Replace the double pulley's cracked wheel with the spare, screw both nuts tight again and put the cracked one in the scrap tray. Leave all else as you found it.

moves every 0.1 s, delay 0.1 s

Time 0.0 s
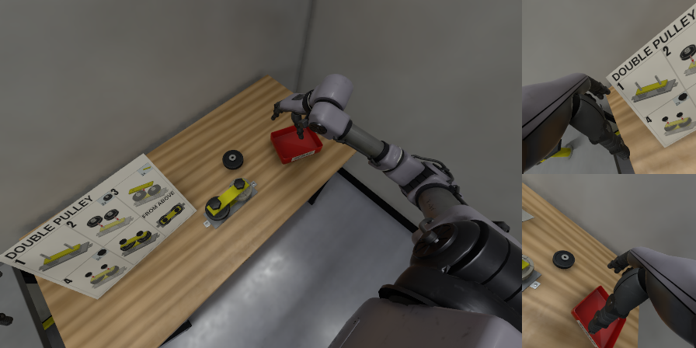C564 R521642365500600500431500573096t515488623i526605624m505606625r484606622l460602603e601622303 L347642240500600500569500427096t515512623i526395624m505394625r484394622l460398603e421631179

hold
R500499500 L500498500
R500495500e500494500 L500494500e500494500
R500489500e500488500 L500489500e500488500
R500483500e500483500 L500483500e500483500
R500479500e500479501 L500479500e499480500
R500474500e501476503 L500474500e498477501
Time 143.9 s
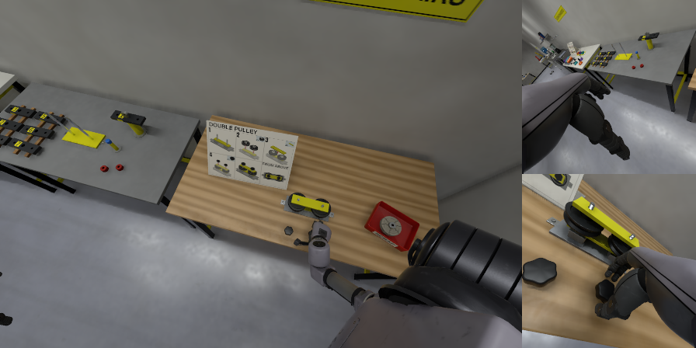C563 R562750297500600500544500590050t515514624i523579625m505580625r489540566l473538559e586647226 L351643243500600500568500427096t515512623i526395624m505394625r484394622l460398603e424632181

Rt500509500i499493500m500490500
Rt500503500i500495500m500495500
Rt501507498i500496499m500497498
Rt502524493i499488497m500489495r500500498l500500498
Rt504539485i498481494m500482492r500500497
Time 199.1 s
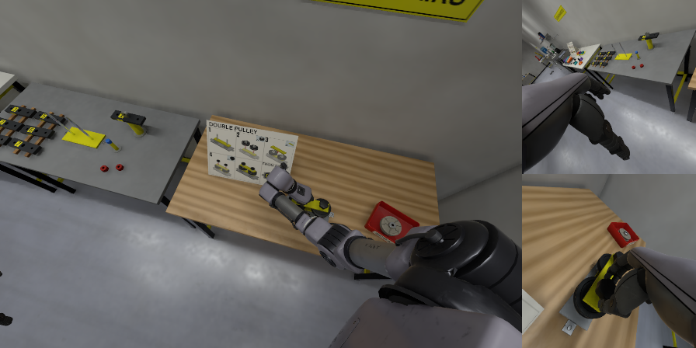C563 R546729334499600500600501492038t513521624i523574625m505574625r488543556l472540551e556652269 L351643243500600500568500427096t515512623i526395624m505394625r484394622l460398603e424632181

R501500498501440499500t501496500i500504500m500504500r500499505l501498506
R502500499501439500500i500500501m500499500r500499505l500499504
R501500499501439500500r500499505l500500503
R502500499501439501500i500499500r500499504
R501500499501440501500l500500501
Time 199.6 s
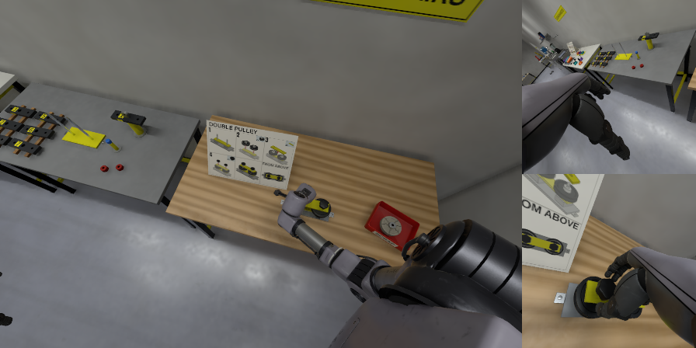C563 R546729333501600499553501585051t515514624i523580626m505580625r489541564l473538558e575653248 L351643243500600500568500427096t515512623i526395624m505394625r484394622l460398603e424632181

R502499500501445501500
R501498501501449501500
R501499501500452501500
R501499501500455501500
R501499501500457501500
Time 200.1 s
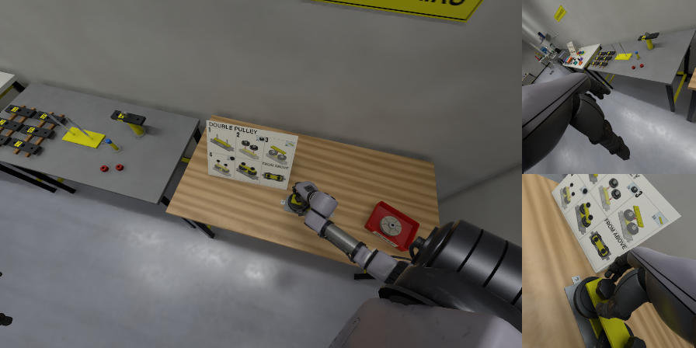C563 R547729333501600500459501591051t515514624i523579625m505580625r489540566l473538559e595648248 L351643243500600500568500427096t515512623i526395624m505394625r484394622l460398603e424632181

R501499501500456501500
R501499501499455501500
R500499502499455501500
R500499501499449500500
R500499501499445500500
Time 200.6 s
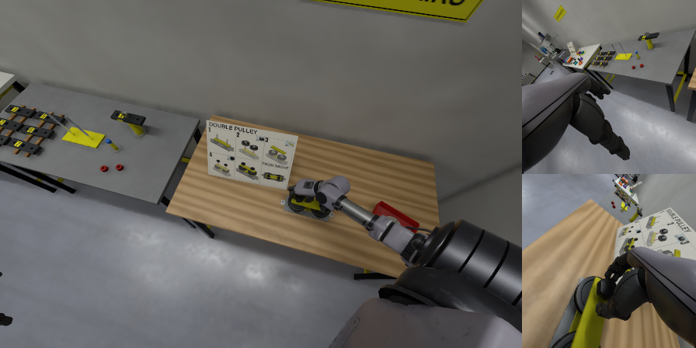C563 R547729333501600501406501534051t515514624i523579625m505580625r489540566l473538559e606642266 L351643243500600500568500427096t515512623i526395624m505394625r484394622l460398603e424632181

R499498502499441501500
R499498502498441501500
R499498501498439500500
R498499501499439500500
R498499500499439499500
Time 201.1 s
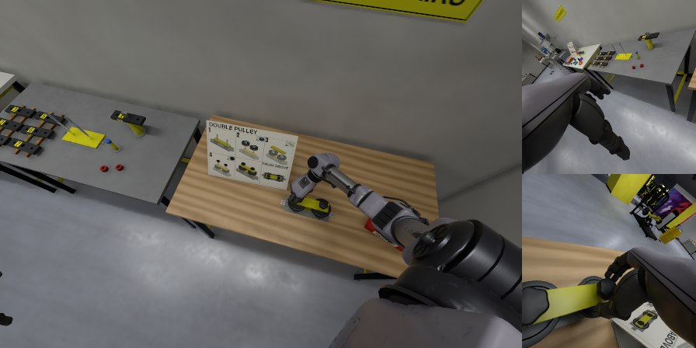C563 R547729334500600501423501436051t515514624i523579625m505580625r489540566l473538559e589643286 L351643243500600500568500427096t515512623i526395624m505394625r484394622l460398603e424632181

R498499500499442498500
R498498500499462498500
R499499500499483499500
hold
hold
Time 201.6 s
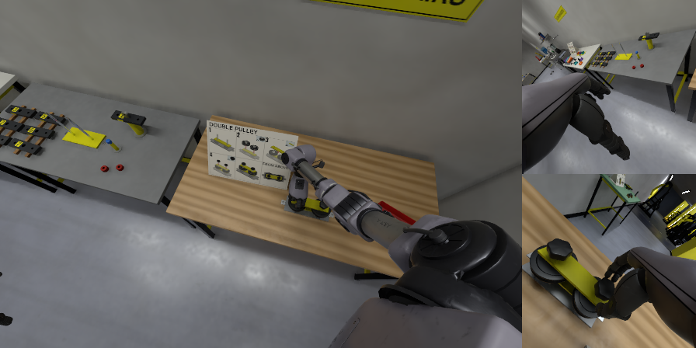C563 R546729334499600500491500400051t515514624i523579625m505580625r489540566l473538559e567644292 L351643243500600500568500427096t515512623i526395624m505394625r484394622l460398603e424632181

Rt500501500i500499500m500499500
R500500500500501499500t500505500i500495500m500496500
Rt500508500i499492500m500492500
R500500500500503500500t500510500i499490500m500490500
R500500499500507500500t500505500i500495500m500496500
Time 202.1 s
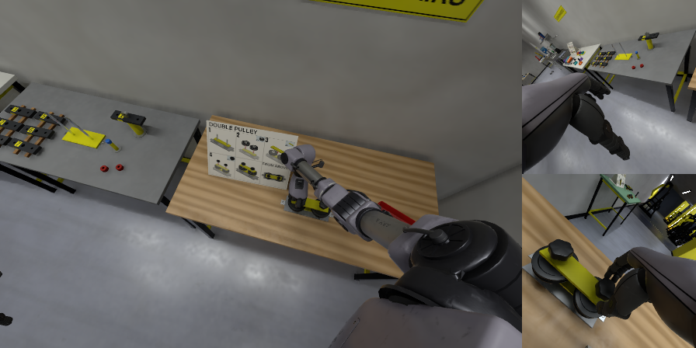C563 R547729334500600500490500400042t515518624i523575625m505575625r489540566l473538559e566644292 L351643243500600500568500427096t515512623i526395624m505394625r484394622l460398603e424632181

R501500500500515500500t500499501i500501500m500501501
R501500501500532500500t502514497i499492498m500494498r500500499l500500499
R502501501500549501500t504531490i499483495m500485494r500500497l500500497
R502500500500558501500t505541482i498476492m500480491
R502500499500559501500t505539483m500481492r500500497l500500498
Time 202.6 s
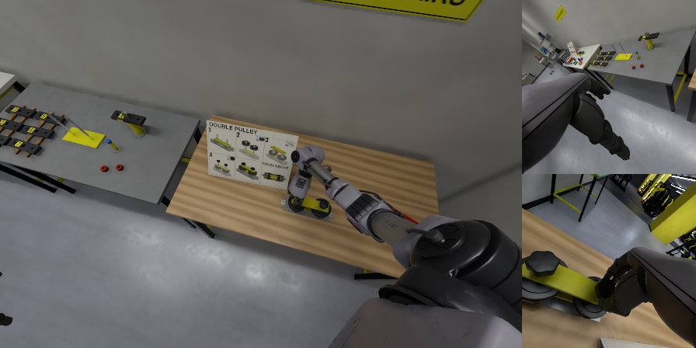C563 R547729334501600500448501415032t514524624i523572625m505570624r489540565l473538558e578644290 L351643243500600500568500427096t515512623i526395624m505394625r484394622l460398603e424632181

R501500499500560501500t506540482i498474492m500479492r500500497l500500498
R501499499500559501500t507539483i498475492m500480492l500500498
R501500498501558501500t507536485i498477493m500481493r500500497l500500498
R500500498501555501500t506531489i498481495m500484495l500501498
R500500498501550501500t505524492i499484496m500488496r500501497l500501498
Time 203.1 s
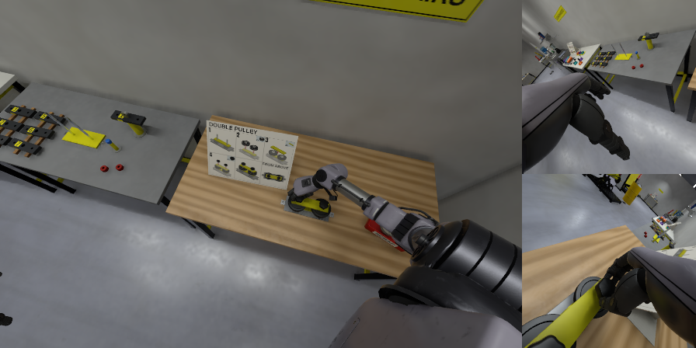C563 R547729334501600499400501505031t513525624i523571625m505570624r489540560l473538554e604641274 L351643243500600500568500427096t515512623i526395624m505394625r484394622l460398603e424632181

R500500498501546500500t505520494i499486497m500489497l500501498
R499500498501546500500t504517495i499487497m500491497r500501498l500501498
R499500498501545500500t504516496r500501498
R499500498501544500500t504520495i499485497m500490497r500501499l500501499
R498500498501545499500t504526492i499482496m500487496r500501499
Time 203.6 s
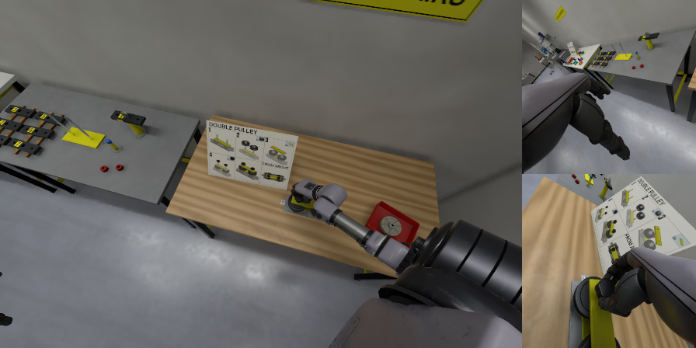C563 R547729334500600499439501579032t514524624i523572625m505570625r488542556l472539551e600646253 L351643243500600500568500427096t515512623i526395624m505394625r484394622l460398603e424632181

R498500498501548499500t505529490i498481495m500486495
R498500498501552499500t505528491r500501500
R498500499500555499500t505527491i499482495
R498500499500558499500t504525492m500487495
R497500499500560499500t504524493i499483496m500488496
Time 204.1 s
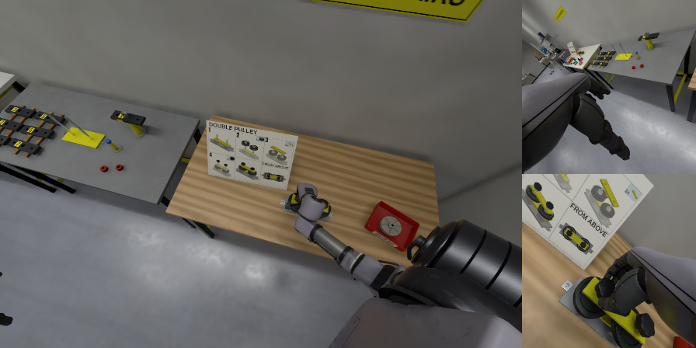C563 R547729333499600499522501597031t514524624i523572626m505570625r488543556l472540551e583652245 L351643243500600500568500427096t515512623i526395624m505394625r484394622l460398603e424632181

R497500500500559499500t504523493i499484496m500489496
R497500500500560499500
R497500501499559499500t504522493i499485496
R498500501499560499500t504522494m500490497
R498499501499560500500
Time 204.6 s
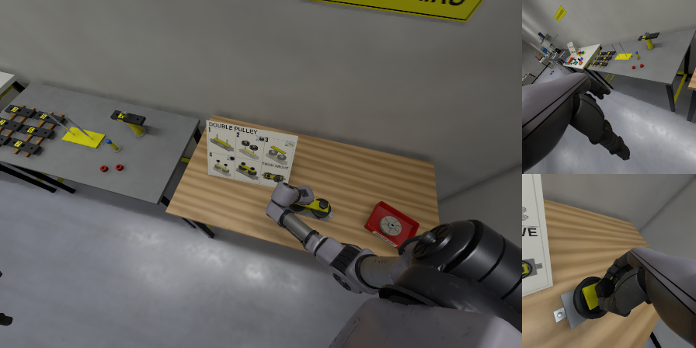C563 R547729333499600501597501526031t514524624i523571626m505569625r488543556l472540551e561654260 L351643243500600500568500427096t515512623i526395624m505394625r484394622l460398603e424632181

R498499502499560500500t504525493i499484496m500489496
R499499502499554500500
R499499501499534500500
R499499501499512500500
hold
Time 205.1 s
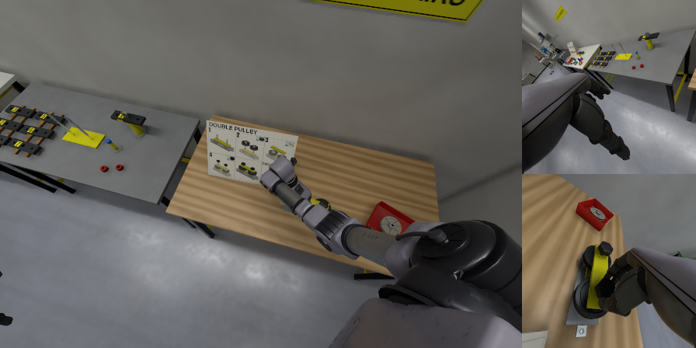C563 R546729334500600501579501438031t514524624i523571626m505569625r488543556l472540551e554649280 L351643243500600500568500427096t515512623i526395624m505394625r484394622l460398603e424632181

hold
Rt503517496i499488498m500492498
R499499501500499500500t501505499i500497499m500498499
R499499501500497500500t500499500i500501500m500501500
R499500501500491500500
R500500500500472500500t500499500
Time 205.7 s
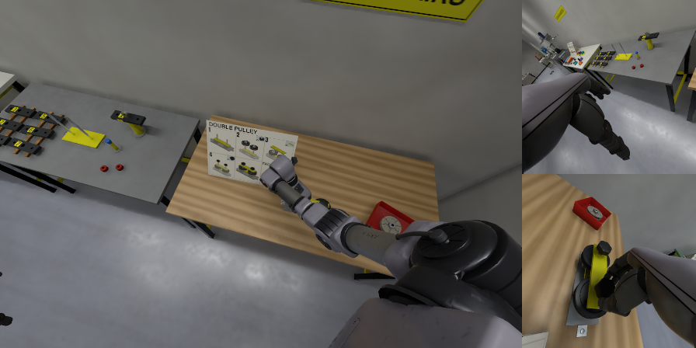C563 R546729334500600500579500438034t515523624i523573626m505571625r488543556l472540551e553648281 L351643243500600500568500427096t515512623i526395624m505394625r484394622l460398603e424632181

R500500500500452500500t500499500i500500499m500500499
R499500499500442500500t500497500i500502500m500502500
R499500499501441500500t500492500i501506500m500507500r500499503l500499503
R500500499501441500500t500492500i501507500m500508500r500497506l500499504
R501501498501440500500t500495500i500503500r500497507l500499504
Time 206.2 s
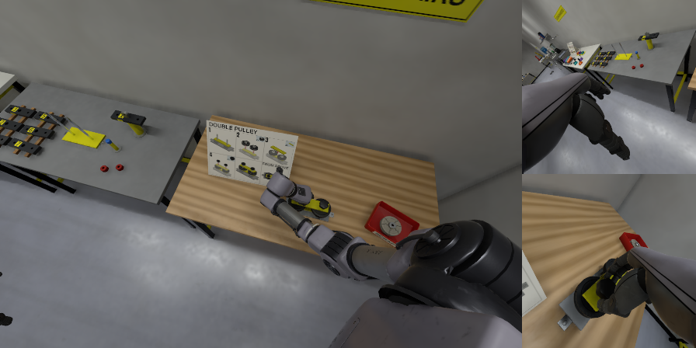C563 R546729334500600499599501514042t515519624i523577626m505576625r488543557l472540552e558653263 L351643243500600500568500427096t515512623i526395624m505394625r484394622l460398603e424632181

R502501499501441500500m500501500r500499505l500499504
R502501498501439501500r500500504l500499504
R502500499501439501500i500499500m500498500l500499503
R502500499501440501500m500499500l500499502
R501500500500444501500r500500501
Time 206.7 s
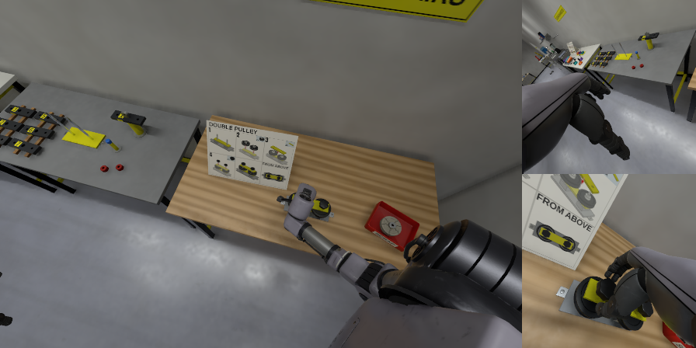C563 R546729333501600499533500594051t514514624i523580626m505580625r489540565l473538558e580652246 L351643243500600500568500427096t515512623i526395624m505394625r484394622l460398603e424632181

R501500500500449502500
R501499501500453502500
R502500500500456501500
R501500501499456501500
R501500501499456501500
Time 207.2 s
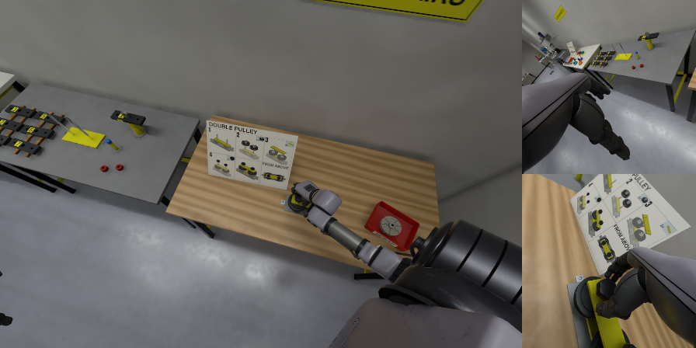C563 R547729333501600501445500584050t514514624i523579626m505579625r489540566l473537559e598647250 L351643243500600500568500427096t515512623i526395624m505394625r484394622l460398603e424632181

R500499501499456501500
R500500500498456501500
R500499501498451501500
R500498502498445501500
R499498502498441501500
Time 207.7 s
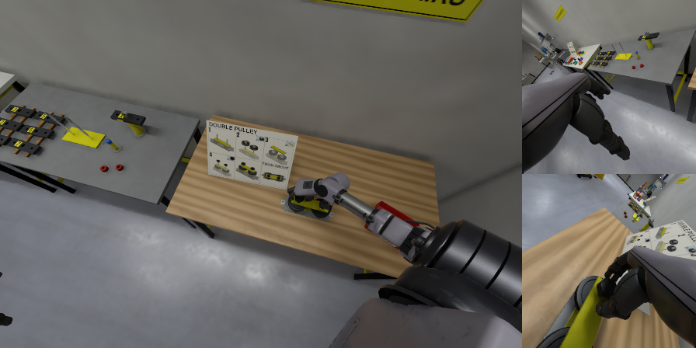C563 R547730333501600501401501516050t514514624i523579626m505579625r489540566l473537559e605641270 L351643243500600500568500427096t515512623i526395624m505394625r484394622l460398603e424632181

R498499501498440500500
R498499501498439500500
R498499500498440500500
R498499500498439499500
R498498500498443498500
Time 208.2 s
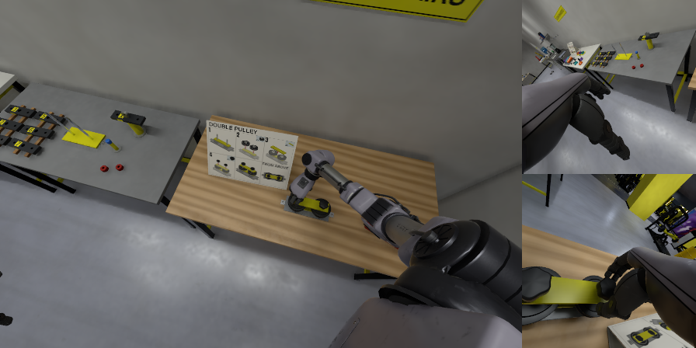C563 R547729334499600502440501420050t514514624i523579626m505579625r489540566l473537559e583644288 L351643243500600500568500427096t515512623i526395624m505394625r484394622l460398603e424632181

R498498499498462498500
R499498499498485498500
hold
hold
hold
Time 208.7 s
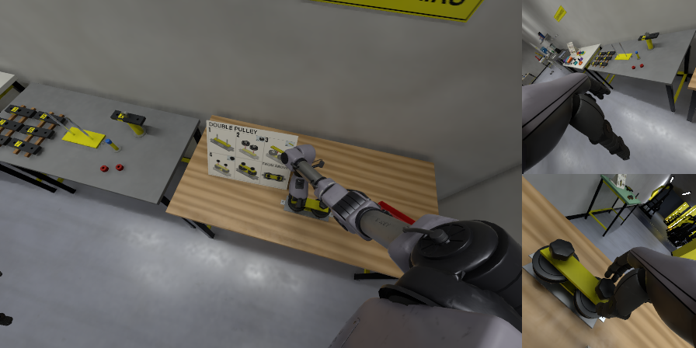C563 R547729334500600500491500400050t514514624i523579626m505579625r489540566l473537559e566644292 L351643243500600500568500427096t515512623i526395624m505394625r484394622l460398603e424632181

R500500499500500500500
R500500500t501503500i500497500m500497500
R500501500500501500500t501507500i499493500m500493500
Rt500510500i499490500m500491500
R500500500500501500500t500509500i499494500m500495500
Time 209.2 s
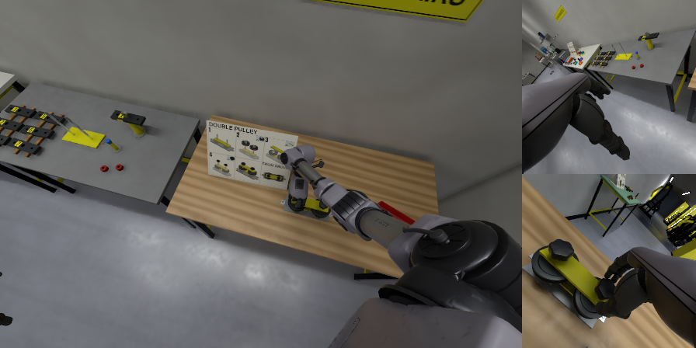C563 R547729334500600500491500400044t515517624i523576626m505576625r489540566l473537559e566644292 L351643243500600500568500427096t515512623i526395624m505394625r484394622l460398603e424632181

R500499500500504500500t500503500i500499500m500495500
R500500500500509500500t501505499i500494499m500497499
R501500500500521500500t502522494i499486496m500489496r500500498l500501498
R501500501501540500500t504537485i498479493m500482492r500500497l500500497
R502500500501554500500t505540483i498478493m500481492r500500497
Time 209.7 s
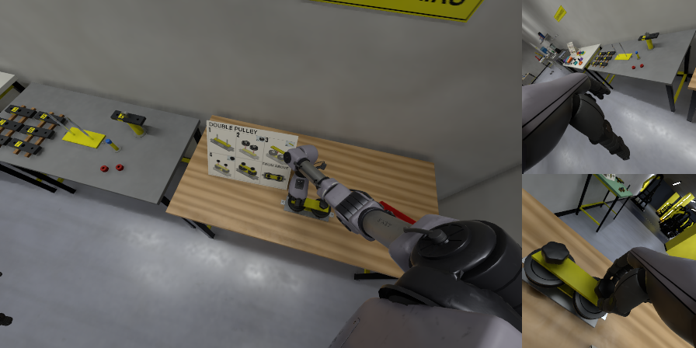C563 R547729334500600500475500403033t515523624i523571626m505570625r489540566l473538559e570644292 L351643243500600500568500427096t515512623i526395624m505394625r484394622l460398603e424632181

R502500500500559501500t505538484m500482493r500500497l500500498
R501500499500559501500t506537485r500500497l500500498
R501500499500559501500t506533487i498480494m500484494r500500497l500500498
R501500499501558501500t505529490i499483495m500486495r500500497l500500498
R501500498501557501500t504525492i499485496m500488496r500501497l500501498
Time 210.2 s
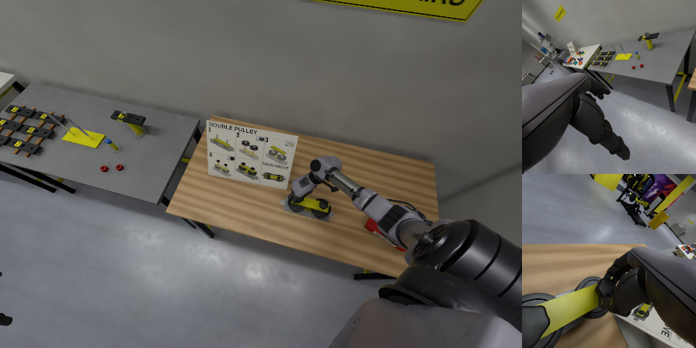C563 R547729334501600500404501471031t514524624i523571625m505570625r489540560l473537555e598642280 L351643243500600500568500427096t515512623i526395624m505394625r484394622l460398603e424632181

R501500498501554501500t504521494i499487497m500490497r500501497l500501498
R500500498501549501500t504520494i499488497m500491497l500501498
R500500498501546500500t503519495r500501499
R499500498501545500500t503520495i499487497l500501499
R499500498501544500500t503524493i499485496m500488496r500502499l500501499
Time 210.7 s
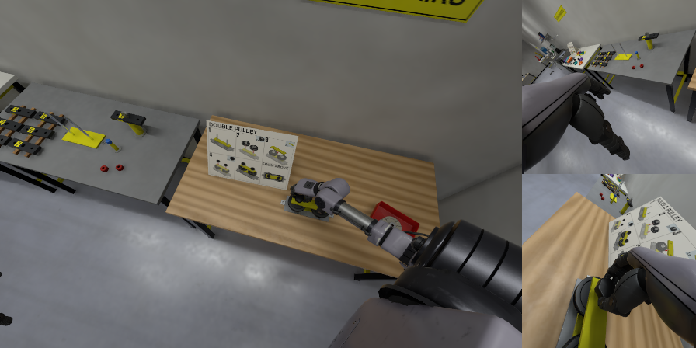C563 R547729334500600499421501561032t515524624i523571625m505570625r488542557l473539552e604644259 L351643243500600500568500427096t515512623i526395624m505394625r484394622l460398603e424632181

R499500498501544500500t504527491i499484495m500487495r500501499l500501499
R498500498501546499500t504528490i499483495
R498500498501550499500m500486495
R498500498501554499500t505530489i498482495
R498500499500557499500m500485494
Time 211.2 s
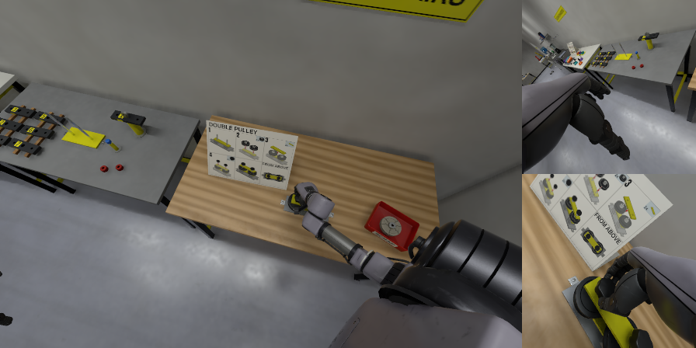C563 R547729333500600499491501600031t514524624i523571625m505570625r488543556l472540551e590650246 L351643243500600500568500427096t515512623i526395624m505394625r484394622l460398603e424632181

R497500500500560499500t505529490
R497499500500561499500t504528490m500486495
R497499500500559499500
R497499501500559499500t504527491i499483496m500487496
R498499501500559499500
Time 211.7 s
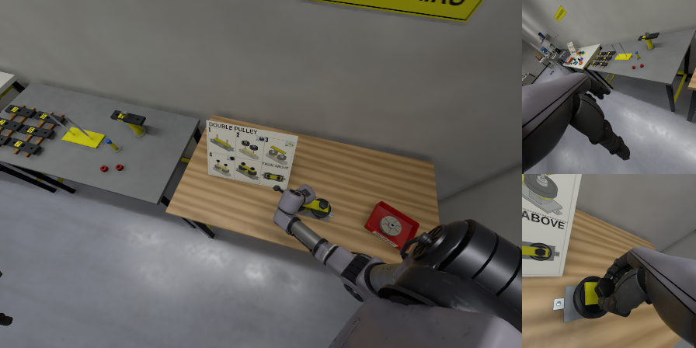C563 R547729333499600500583501556031t515524624i523571625m505570625r488543555l472540551e567654253 L351643243500600500568500427096t515512623i526395624m505394625r484394622l460398603e424632181

R498499502499559500500t504526492
R499499502499560500500t504525492i499484496m500488496
R499499502499561500500t504524492
R499499502499547499500
R499499501499523500500t504523493i499485496m500489496
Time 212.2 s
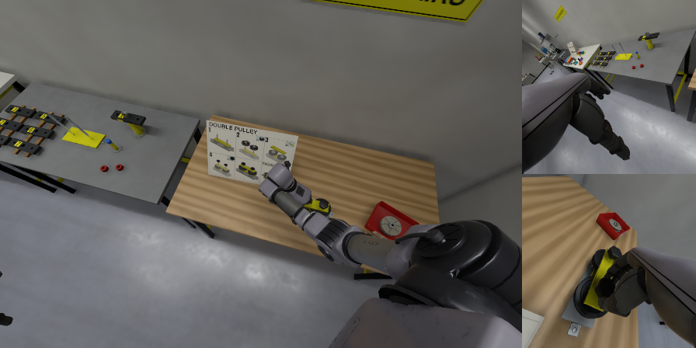C563 R546730334500600501589501454032t515524624i523571625m505570625r488543555l472540551e554650277 L351643243500600500568500427096t515512623i526395624m505394625r484394622l460398603e424632181

Rt504524493
Rt504525492i499484496m500488496
Rt503518495i499488497m500492497
hold
Rt502513497i499491498m500494498
Rt500505499i500497499m500498499
R500499501500499500500t499500500i500499500m500500501
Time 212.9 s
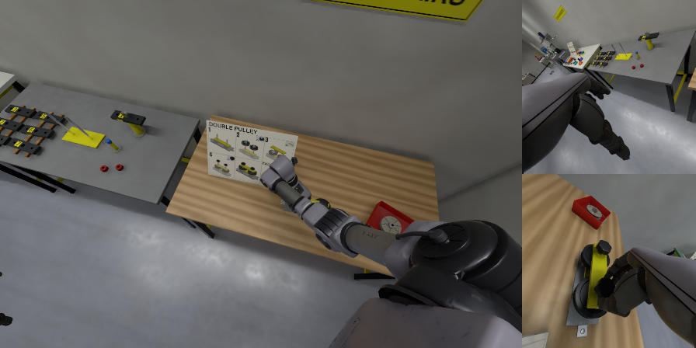C563 R546729334500600500578500437033t516523624i523572625m505570625r488543555l472540551e553648281 L351643243500600500568500427096t515512623i526395624m505394625r484394622l460398603e424632181

R500499501500497500500i500501500m500501500
R500499501500491500500t500499500
R500500500500472500500m500500499
R499501499500452500500t501497500i500502500m500502500
R499501498500442500500t500493500i501506500m500506500r500499503l500499503
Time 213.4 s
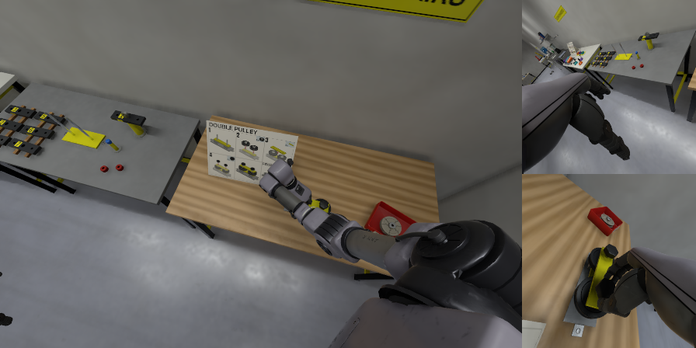C563 R546729334500600500592500461037t515522624i523574626m505573625r488543555l472540551e553650278 L351643243500600500568500427096t515512623i526395624m505394625r484394622l460398603e424632181

R500500499501440500500t500493500i501507500m500508500r500499505l501498505
R501500499501440500500i500504500r500499505l501498505
R501501497501439500500i500500499m500501500r500499506l500499505
R501500498501440500500i500499500r500499505l500500504
R501500498501439500500i500499500r500499504
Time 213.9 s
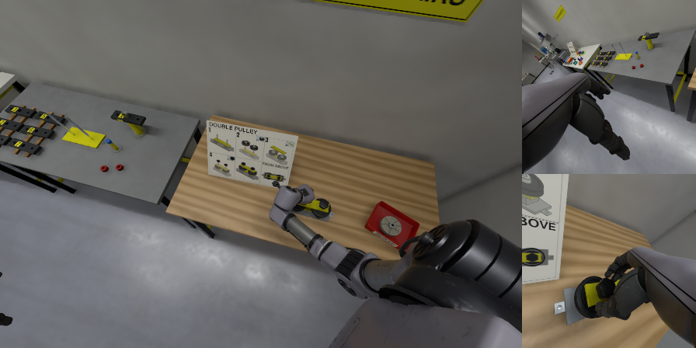C563 R546729333500600499577501564050t515515624i523580625m505580625r489541563l473538557e565654254 L351643243500600500568500427096t515512623i526395624m505394625r484394622l460398603e424632181

R501500500501441501500
R502500500501440501500
R502500499501444501500
R501500499500448501500
R501499500500453501500
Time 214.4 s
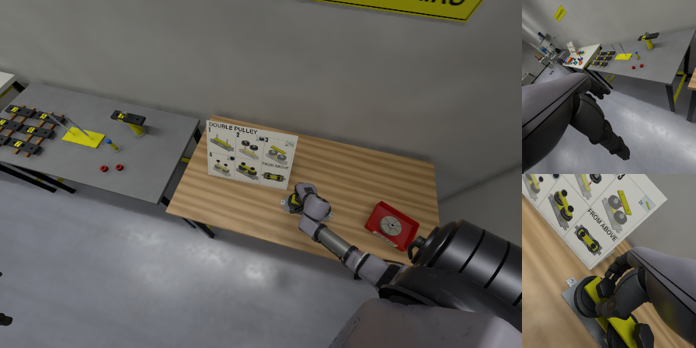C563 R547729333501600500483500599050t515514624i523579625m505579625r489540566l473538559e589650245 L351643243500600500568500427096t515512623i526395624m505394625r484394622l460398603e424632181

R501499501500455501500
R502500501500456501500
R501500501499456501500
R501499501499456501500
R500499501499455501500
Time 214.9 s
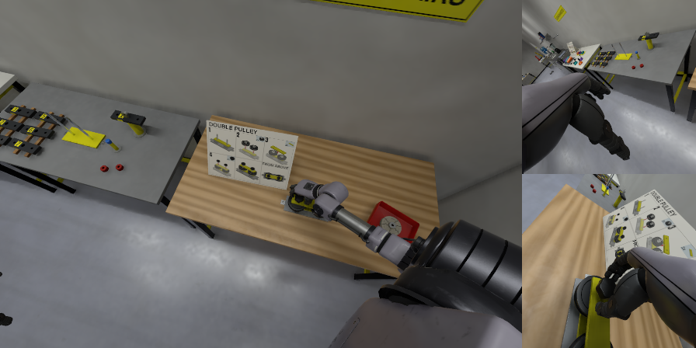C563 R547730333501600501417501556050t515514624i523579625m505579625r489540566l473538559e603644257 L351643243500600500568500427096t515512623i526395624m505394625r484394622l460398603e424632181

R500500501498450501500
R499499502498446501500
R499498502498442501500
R499498501499440500500
R498499501499439500500
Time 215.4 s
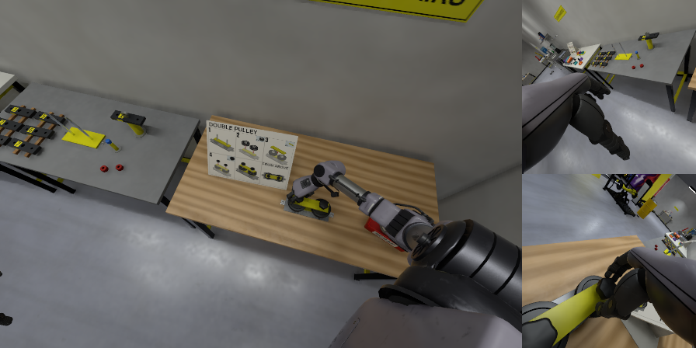C563 R547730334500600501406501465050t515514624i523579625m505579625r489540566l473538559e599642279 L351643243500600500568500427096t515512623i526395624m505394625r484394622l460398603e424632181

R498499500498439499500
R498499500498440499500
R498499500498441499500
R498498499498461499500
hold
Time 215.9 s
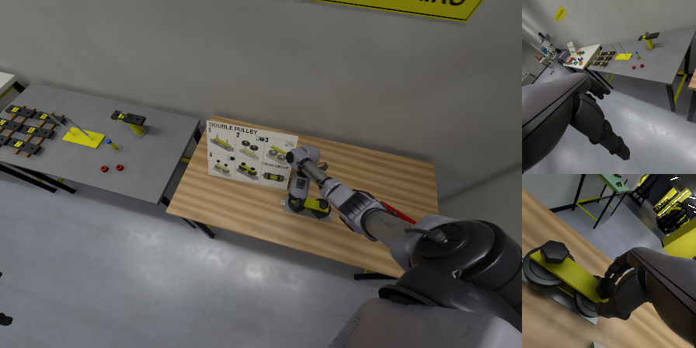C563 R546730334498600501484500401050t515514624i523579625m505579625r489540566l473538559e570644292 L351643243500600500568500427096t515512623i526395624m505394625r484394622l460398603e424632181

R501500500500497498500
hold
R499500499
hold
hold
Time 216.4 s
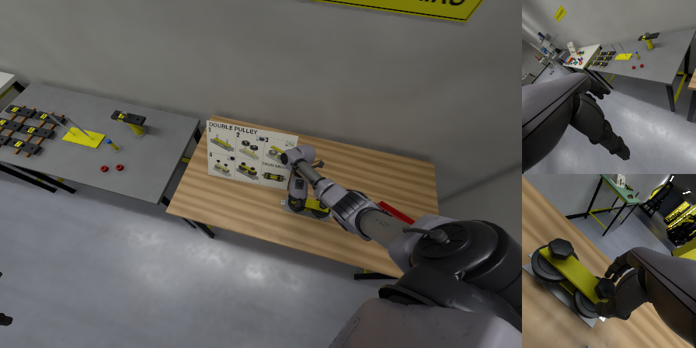C563 R546729334500600500491500400050t515514624i523579625m505579625r489540566l473538559e566644292 L351643243500600500568500427096t515512623i526395624m505394625r484394622l460398603e424632181

Rt500501500i500499500m500499500
Rt500505500i500495500m500495500
R500500500500501500500t500508500i499492500m500492500
R500500500500503500500t500510500i499490500m500490500
R501500500500507500500t500503500i500495500m500495500
R501500501500514500500t500498500i500499500m500501500
R501501501500532500500t501515497i499492498m500494498r500500499l500500499
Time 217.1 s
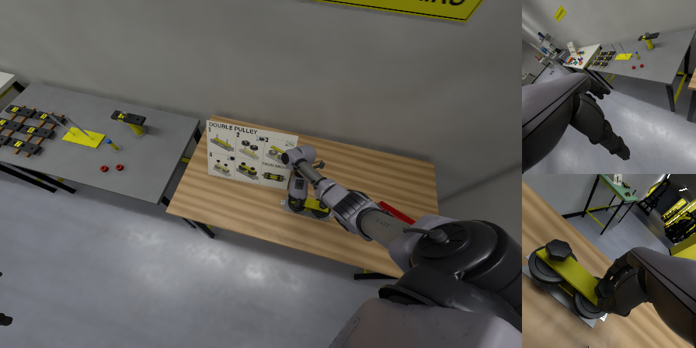C563 R546729334500600500486500401035t515522624i523572626m505571625r489540566l473538559e567644292 L351643243500600500568500427096t515512623i526395624m505394625r484394622l460398603e424632181

R501501501500549500500t503532489i499484495m500485494r500500497l500500497
R502500500500558501500t505542482i498477492m500479491
R502500499501559501500t506540483r500500497l500500498
R501499499501560501500t506540483i498475492m500478491r500500497l500500498
R501500499500560501500t507538484i498476493m500479492l500500498
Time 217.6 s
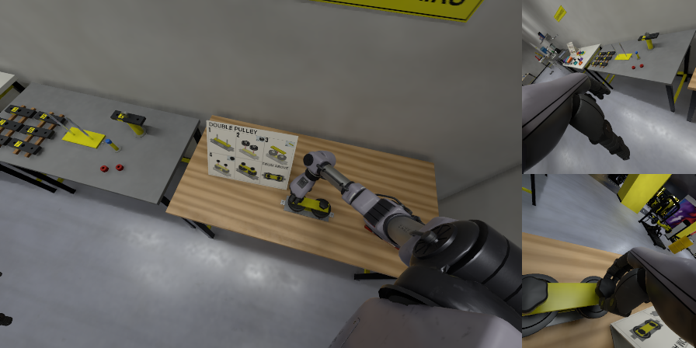C563 R547730334501600500417501444031t513525624i523571625m505570625r489540562l473538556e590643285 L351643243500600500568500427096t515512623i526395624m505394625r484394622l460398603e424632181

R501500498500558501500t507535486i498479494m500481493r500500497l500500498
R501500498501555501500t506530489i499483495m500484494l500501498
R500500498501552501500t505525492i499485496m500487495r500501497l500501498
R500500498501547501500t505522494i499486497m500488496l500501498
R500500498501544500500t505521495r500501498
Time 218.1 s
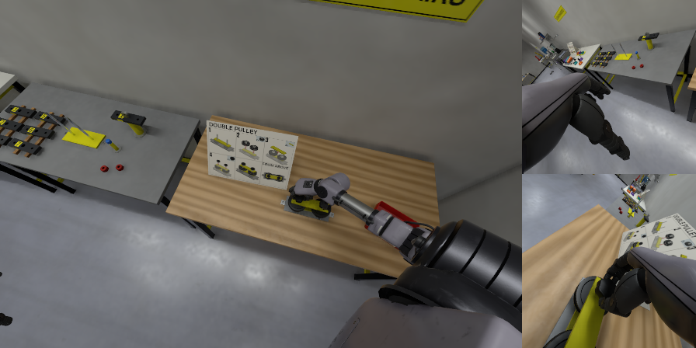C563 R547730334500600499409501541032t513524624i523571625m505570625r488541558l473539553e605642265 L351643243500600500568500427096t515512623i526395624m505394625r484394622l460398603e424632181

R499500498501543500500t504520495i499487497m500489497r500501499l500501499
R499500498501544499500t504519495r500501499l500501499
R498500498501546499500t504520495r500501499
R498500498501549499500t504522493i499485496m500487495
R498500498501552499500t504525492i499484496
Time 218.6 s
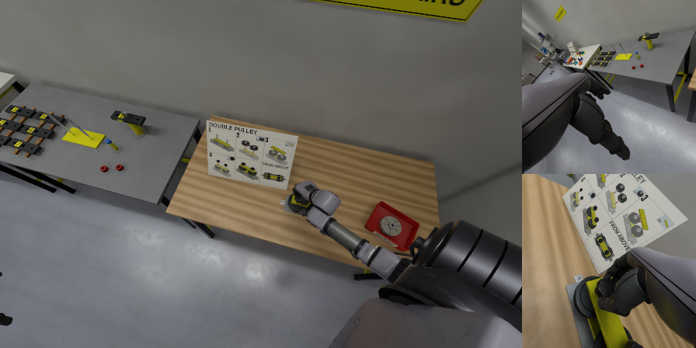C563 R547729333500600499466501594032t515523624i523571626m505570625r488543556l472540551e595648248 L351643243500600500568500427096t515512623i526395624m505394625r484394622l460398603e424632181

R498500499501555499500m500486495
R497500499501558499500t504527491i499483495
R497500499500559499500t504528491m500485495
R497500500500559500500
R497500500500559499500t505527491
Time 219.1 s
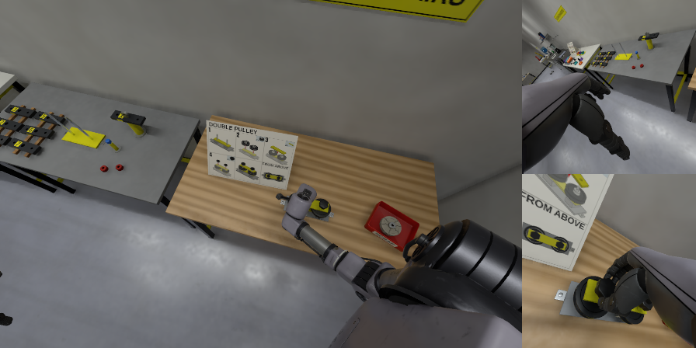C563 R547730333499600500562501579032t515524624i523571625m505570625r488543555l472540551e573654249 L351643243500600500568500427096t515512623i526395624m505394625r484394622l460398603e424632181

R498499501499559499500t505526492m500486495
R498499501499560499500
R498499501499560499500t504525492i499485496m500487495
R498499502499559500500
R499499502499553500500t504524493
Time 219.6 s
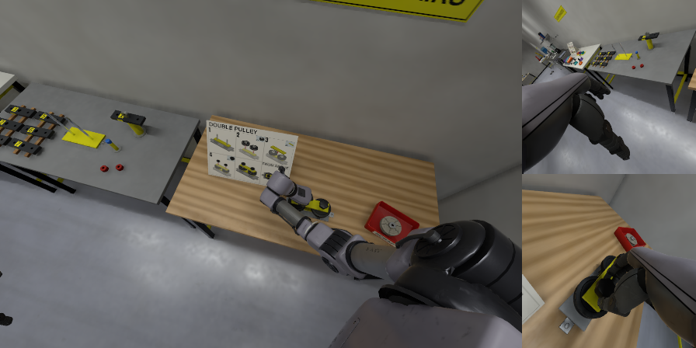C563 R546730333500600501598501482032t515524624i523571625m505570625r488543555l472540551e555652270 L351643243500600500568500427096t515512623i526395624m505394625r484394622l460398603e424632181

R499499501499533499500
R499499501499513500500
hold
hold
Rt502518495i499489497m500491497
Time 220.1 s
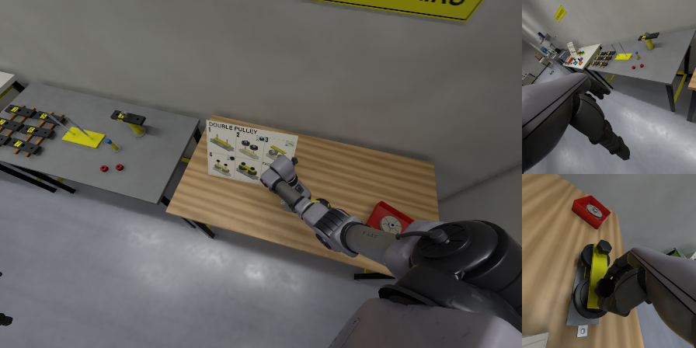C563 R546730334500600500578500437032t516524624i523571625m505570625r488543555l472540551e553648281 L351643243500600500568500427096t515512623i526395624m505394625r484394622l460398603e424632181

R499499501500499500500t501505499i500497499m500497499
R499499501500497500500t500499500i500501500m500501500
R500499501500491500500
R500500501500472500500t500499500
R500500500501453500500t500499500i500500499m500500499
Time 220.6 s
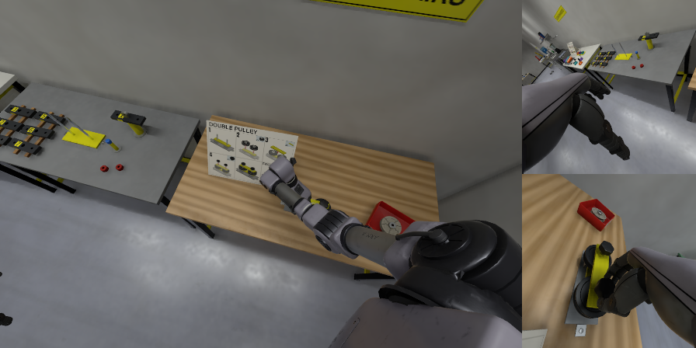C563 R546730334499600500584500446036t516522624i523574626m505573626r488543555l472540551e553649280 L351643243500600500568500427096t515512623i526395624m505394625r484394622l460398603e424632181

R499500498501442500500t500497500i500502500m500502500
R499500498501439499500t500493500i501506500m500506500r500499503l500499503
R500500499501439499500t500493500i501507500m500508500r500497506l500499504
R500501498500439500500i500504500m500504500r500497507l500499504
R502501498500438500500i500500501r500499506l500499505
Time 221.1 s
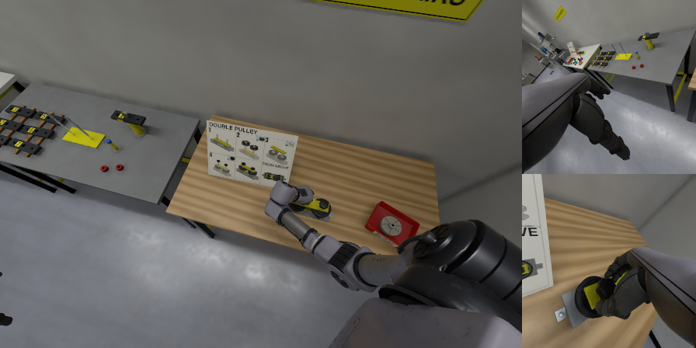C563 R546729334500600499589500545050t516515624i524580625m505580625r489540560l473539554e561654259 L351643243500600500568500427096t515512623i526395624m505394625r484394622l460398603e424632181

R502500499501440501500i500499500r500500504
R502500498501439501500r500500503l500499503
R501500499501441501500
R501500499501444501500
R502499500501448501500
